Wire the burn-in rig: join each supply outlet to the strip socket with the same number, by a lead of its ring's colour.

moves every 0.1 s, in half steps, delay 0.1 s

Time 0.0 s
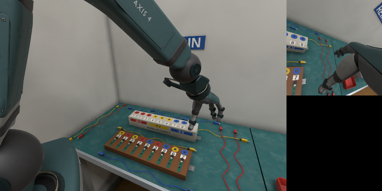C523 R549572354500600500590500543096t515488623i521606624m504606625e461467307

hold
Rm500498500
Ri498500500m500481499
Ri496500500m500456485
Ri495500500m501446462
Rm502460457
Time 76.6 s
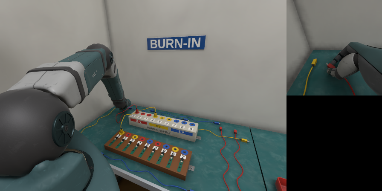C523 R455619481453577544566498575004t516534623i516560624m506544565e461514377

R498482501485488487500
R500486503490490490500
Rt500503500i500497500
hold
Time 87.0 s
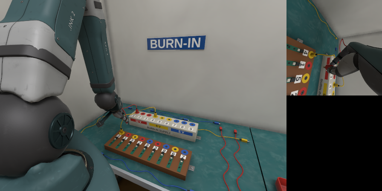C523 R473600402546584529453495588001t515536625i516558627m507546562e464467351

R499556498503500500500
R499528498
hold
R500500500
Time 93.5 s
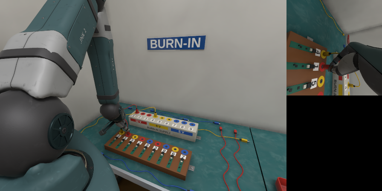C523 R473611402541589519459500591000t514540624i516555626m506545563e466474358

R502512496
R502514496
R502514496
R502512496
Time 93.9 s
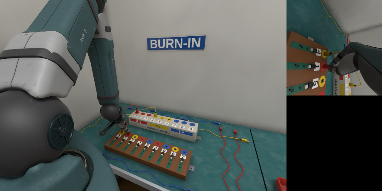C523 R473612402541589519460499591000t514540624i516555626m506545563e466475359

R502514496
R504516495
hold
hold
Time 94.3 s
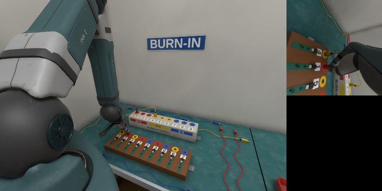C523 R473612402541589519459499591000t514540624i516555626m506545563e466476359

R504504495
R504496495
R503496498t502511496i502488495m500500502
Rt501498499i500500498m500497505
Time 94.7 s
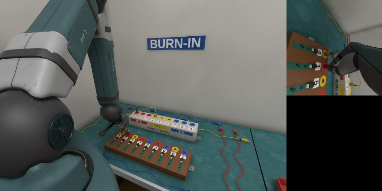C523 R473611401541589518460500591000t514540624i516555626m506545563e466475358

Rt501490500i499508500m500499509
Rt500488500i499509500
Ri499509500m500500505
Rt500496500i500504500m500500502
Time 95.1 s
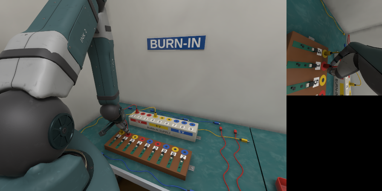C523 R474611401541590518460500591007t515531624i515563625m506544572e466475358

Ri500501500m500500502
R498496501i500499500
R493476498500498500500
R485454494500496500500t500497500i500502500
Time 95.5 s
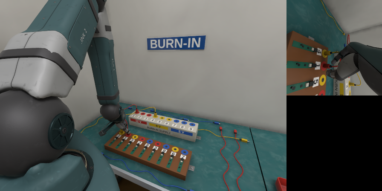C523 R473610401541590518459500591011t515529624i515565625m506543574e466473357

R480436490500494500500
R481424489t500498500
R489408493498500504500
R497394500496506508500
